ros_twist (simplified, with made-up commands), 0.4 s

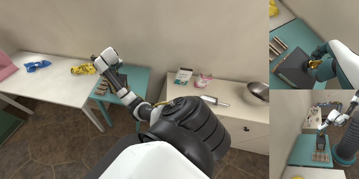R 533 -372 225, 1 1 -100, 66 -75 0, 18, tips 14 30 124, 24 63 125, 6 64 125, -10 41 58, -21 40 53. Base. Head -47 51. Camera 45 -58 719, 43 -45 -78, -73 -69 0

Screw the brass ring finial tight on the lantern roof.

twist: {linear: {x: 0.002, y: 0.001, z: 0.000}, angular: {x: 0.00, y: 0.00, z: -1.65}}
gripper: {position: 0.021}
thumb: {thumb_x: -0.008, thumb_y: -0.045, thumb_z: 0.012}
index: {index_x: 0.004, index_y: 0.024, index_z: 0.006}
middle: {middle_x: -0.002, middle_y: 0.024, middle_z: 0.007}
ring: {ring_x: 0.000, ring_y: 0.000, ring_z: 0.003}
little: {little_x: -0.001, little_y: 0.000, little_z: 0.002}
cmd_vel: {linear: {x: 0.000, y: 0.000}, angular: {z: 0.000}}
head: {pan: 0.00, tilt: 0.00}
